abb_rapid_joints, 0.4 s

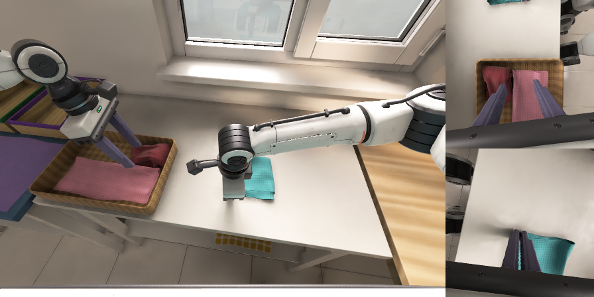R joints 81 17 -104 106 69 -76 1, 394 -21 777, 13 1 -99, 99 3 13, 5. L joints 101 59 -108 105 103 -72 -47, 448 247 890, 0 -21 -98, -100 0 0, 58. Torso joints 337. Base. Head 0 52. Camera 144 0 1299, 62 0 -79, 0 -100 0
T_ROB_R: MoveAbsJ [81.0,17.1,-104.4,105.7,69.0,-76.0,1.2], vmax, fine, tool0;
T_ROB_R: g_MoveTo 4.9;
T_ROB_L: MoveAbsJ [101.2,58.9,-107.7,105.1,102.5,-72.3,-47.2], vmax, fine, tool0;
T_ROB_L: g_MoveTo 57.8;
Set_torso [336.9];
Set_base [0.0,0.0,0.0];
Set_head [0.0,52.1];

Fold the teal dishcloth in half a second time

T_ROB_R: MoveAbsJ [81.1,17.3,-104.2,105.8,69.5,-76.3,1.3], vmax, fine, tool0;
T_ROB_R: g_MoveTo 18.0;
Set_base [-0.1,-0.1,0.0];
Set_head [-0.1,52.1];
